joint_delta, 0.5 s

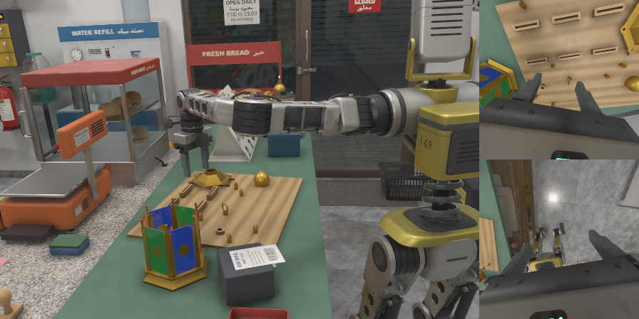R joints 154 37 -126 90 -43 101 -139, 388 -217 416, 0 0 -100, 0 -100 0, 110. L joints 65 111 -67 88 -81 89 19, 233 628 171, 0 0 -100, 65 -76 0, 66. Torso joints 463. Base. Camera -899 686 603, 93 -16 -34, -18 -98 -5

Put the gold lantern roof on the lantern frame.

R500500500499500500500500 L485262604377384564518500 B500500500
